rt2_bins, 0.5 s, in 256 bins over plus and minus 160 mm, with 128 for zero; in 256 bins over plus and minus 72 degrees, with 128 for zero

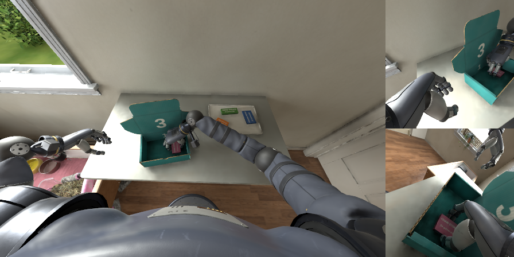R 404 120 868, 0 0 -100, -27 96 0, 40, tips 16 18 124, 24 73 125, 6 73 125, -10 43 56, -22 42 51. L 323 392 994, -2 -40 -92, -100 4 0, 34, tips 15 -22 124, 21 -71 126, 4 -71 125, -12 -72 122, -27 -74 109. Base. Head 5 56. Camera 121 6 1483, 55 5 -83, 8 -100 0

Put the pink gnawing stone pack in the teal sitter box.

0 128 128 128 128 128 128 116 128 115 129 128 138 129 128 138 129 128 127 130 128 128 128 128 128 128 128 128 128 166 128 128 128 128 128 128 128 128 128 128 128 128 128 128 128 128 128 128 128 128
